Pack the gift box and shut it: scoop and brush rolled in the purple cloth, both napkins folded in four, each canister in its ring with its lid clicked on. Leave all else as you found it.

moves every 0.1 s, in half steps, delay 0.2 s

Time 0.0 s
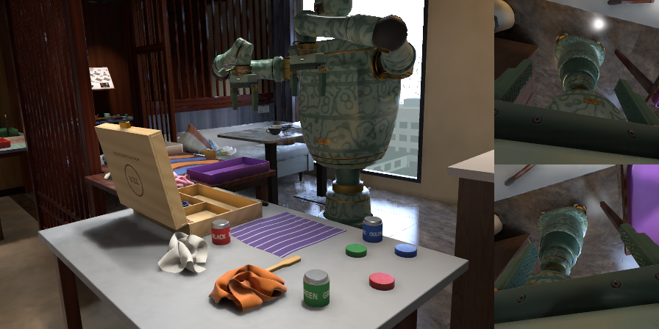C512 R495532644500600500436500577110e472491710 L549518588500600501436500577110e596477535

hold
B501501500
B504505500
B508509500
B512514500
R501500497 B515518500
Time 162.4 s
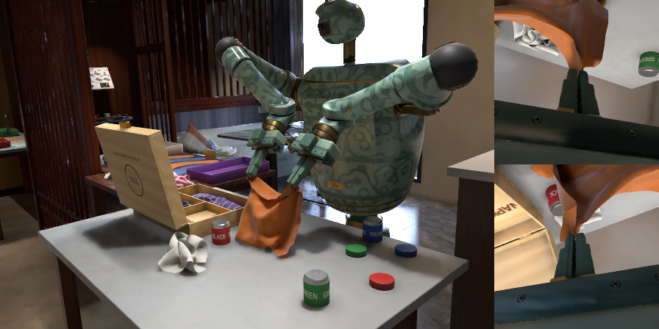C512 R499567525454573450562487423002e486480592 L526567493441573465563514423002e604500462

R524524518505498491500e496514495 L522524518505502491500
R524524518505498491500 L522524518506502493500
R522524518507498492500 L522524518507502492500
R522524518507500492500 L522522518507502492500
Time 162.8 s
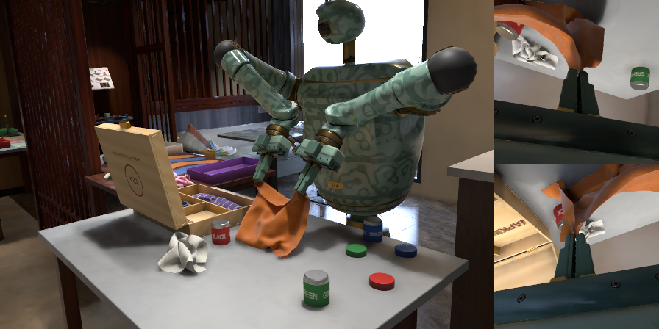C512 R504572528458578453562487423002e485483591 L530572496445577469563514424002e603502462

R522524518507500492500 L522524518507502492500e495506503
R522524518507498492500 L524524518507500490500
R522524518507498490500 L522524518507500490500
R522524518507498490500 L522524518507502492500
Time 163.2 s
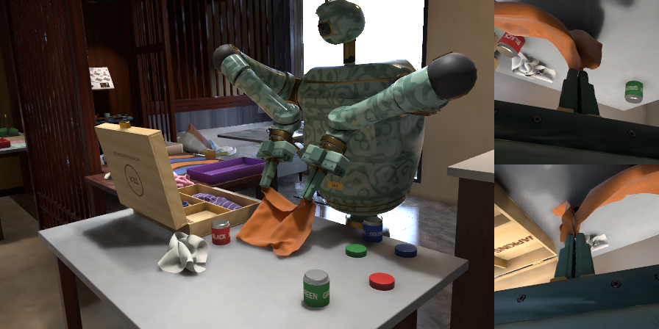C512 R509578532464583457562487423002e484486590 L535578500450582474563514423002e603505462

R522524518507498492500 L522524518507502492500
R521522517507498492500 L522524518507502492500
R518518514506500493500 L518518516506502493500
R514514511504500494500 L514514511504502494500
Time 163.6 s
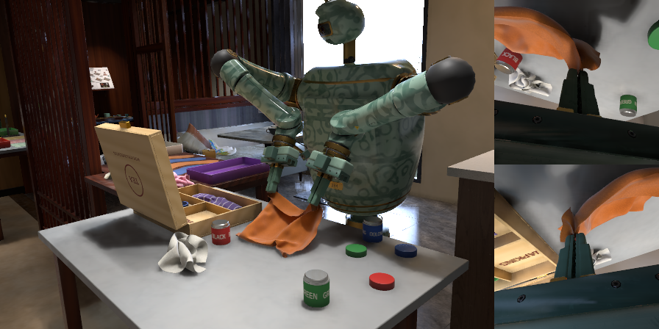C512 R513583536470587461563486423002e483490589 L539583504455587479563514424002e602507461

hold
hold
hold
hold
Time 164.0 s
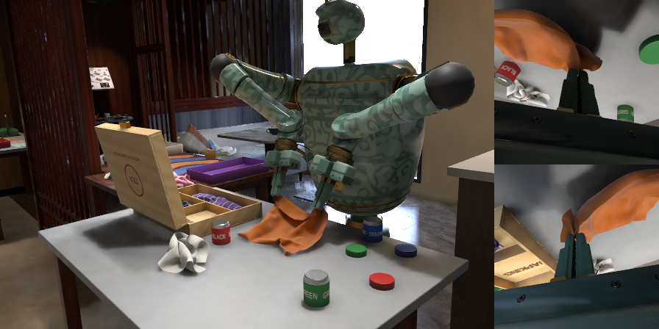C512 R516586538474589463562486423002e482493589 L542586507458589482563514423002e602509461

hold
R507502506503498496500e504498498 L507500506503500496500
R515504513506498493500 L514502511507500492500
R522504518510498489500 L523504516510502489500
R526506523513498485500 L529508520513504485500
R527508525514496482500 L530508521514504482500
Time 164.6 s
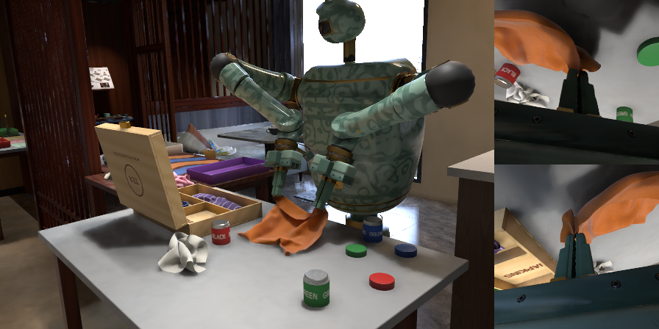C512 R518587539477591465563486423002e482492589 L544586508461590484563514424002e603509461

R530508526514496482500 L531508523516502482500
R530508526514496482500 L532508525516502482500
R529510524514498482500 L529508524514504482500
R529512524514498482500e495512503 L528510522514504482500
